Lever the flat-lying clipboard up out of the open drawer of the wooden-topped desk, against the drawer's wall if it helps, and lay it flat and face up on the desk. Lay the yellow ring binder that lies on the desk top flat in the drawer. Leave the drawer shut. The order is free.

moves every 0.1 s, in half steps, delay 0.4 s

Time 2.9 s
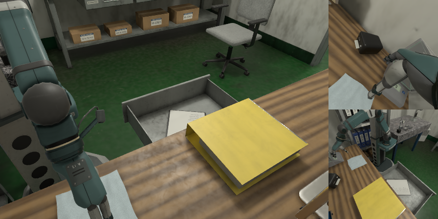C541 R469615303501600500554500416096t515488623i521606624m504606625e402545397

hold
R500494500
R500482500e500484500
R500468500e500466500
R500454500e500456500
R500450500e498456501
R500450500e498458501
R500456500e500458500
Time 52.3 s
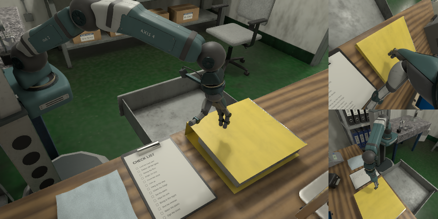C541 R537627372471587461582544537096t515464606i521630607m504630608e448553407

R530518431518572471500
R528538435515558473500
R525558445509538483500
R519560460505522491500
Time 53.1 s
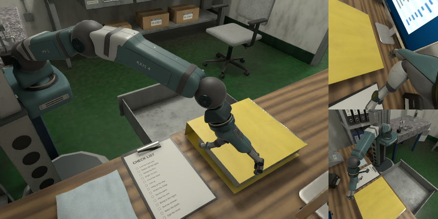C541 R549636349486599502591514461096t515464606i521630607m504630608e450565396

hold
R498512501
R498524501
R499538498
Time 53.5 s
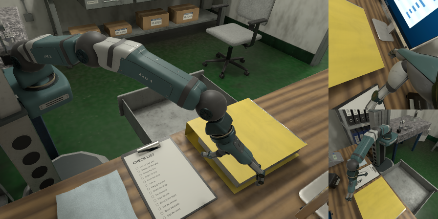C541 R551641346487599503590513458096t515464606i521630607m504630608e452571394

R497546500
R494544505
R490534513
R485518520499498498500
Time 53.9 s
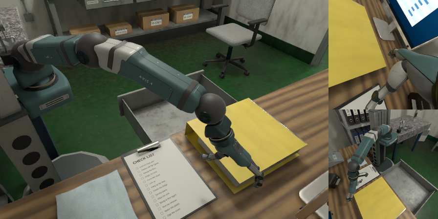C541 R550645346487599503590513458096t515464606i521630607m504630608e452572393

R481506525
R473500534500498500500
R466498544500496500500i503498502
R460498549498494501500i504497503
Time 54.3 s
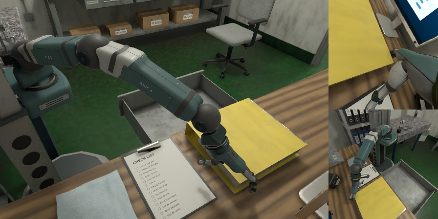C541 R549653348488599503590513458096t515464606i521630607m504630608e452573393

R459500552i505496504
R458500553498494501500
R458500553498494501500i506495504
R458500553500492503500i506495504
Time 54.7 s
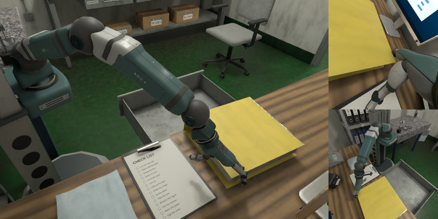C541 R541653355488599503591512459096t515464606i518632605m504630608e448559397

R458502553i506495504
R458502553500492503500i506495504
R458502553500492503500i506495504
R458502553500492503500i506495504
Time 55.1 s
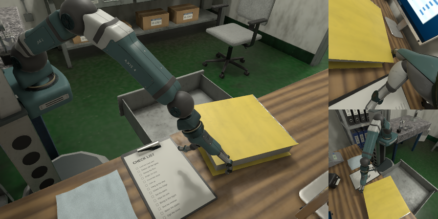C541 R533653363489599503591511461096t515464606i519631606m504630608e445551401

R459502552500492503500
R467502546498492501500
R476502534
R488502520500496503500
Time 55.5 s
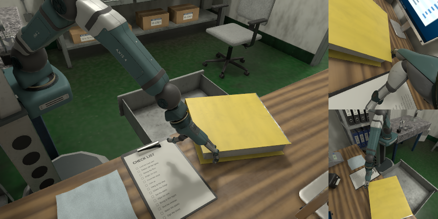C541 R525653373488599502593512464096t515464606i521630607m504630608e440543405

R497502512
hold
Ri503497502
R501502507t500504504i501492506m500494505
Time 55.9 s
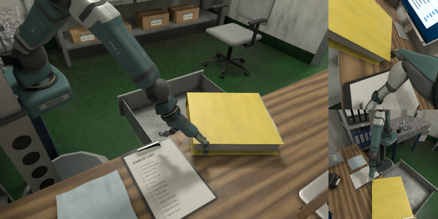C541 R518653380489599502594511466096t515464606i522629608m504630608e436537408

R505498516500494503500t500512510i500488510m500488510
R508496524500492503500i500488509m500488509
R507496532500492503500t500510507i502486510m500488509
R506498536500490503500t500506503i504486509m500489507
R507500532t500504502i505492505m500495503
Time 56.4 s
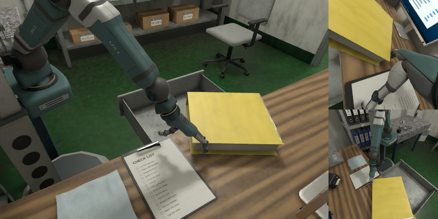C541 R518653380489599502594511467096t515465607i522628609m504629609e436537409

R508500524t500504502i505492505m501495503
R509494508t500504502
R512484493498496504500t500503502i505495502m501499500
R512462480497492505500t500506502i504489504m500495501
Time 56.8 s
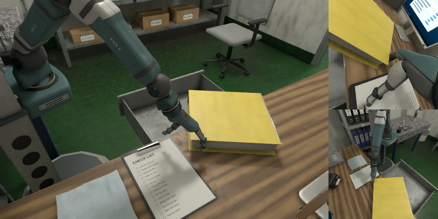C541 R520651384489599502594511469096t515477617i516617618m504614621e436536411

R513438477492484506500t500518504i502485504m500492501
R511430494485466510500t501522504i500484504m500491502
R506436521479450512500t500496500i501507498m500504500
R503454549472436509500t500487498m500507499
